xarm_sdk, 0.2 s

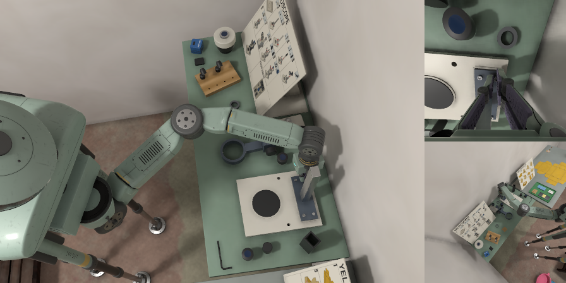R 806 274 50, 5 -8 -100, 91 41 1, 6. Base. Camera 708 -187 1295, -18 39 -90, 97 21 -10
arm.set_servo_cartesian([806.1, 273.8, 49.8, 179.4, 5.3, 114.5])
arm.set_gripper_position(41)
base.move(0.0, 0.0, 0.0)

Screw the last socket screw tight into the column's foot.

arm.set_servo_cartesian([805.2, 273.3, 48.8, 177.0, 4.5, 89.2])
arm.set_gripper_position(21)
base.move(0.0, -0.1, 0.0)
